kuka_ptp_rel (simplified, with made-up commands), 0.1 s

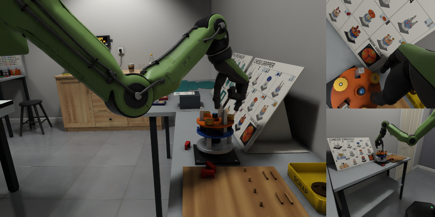R joints 33 11 90 -102 15, 585 -253 164, -23 3 -97, 91 -35 -23, 29, tips 15 19 125, 15 82 126, 6 44 74, -10 40 66. Torso joints 765. Base. Camera 53 -676 352, 56 78 -27, 80 -59 -5

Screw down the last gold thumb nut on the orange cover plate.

PTP_REL {A1 -1.19, A2 0.13, A3 1.22, A4 1.93, A5 1.68}
GRIP(26.8)
SET_index({index_x 0.0, index_y -2.7, index_z 0.1})
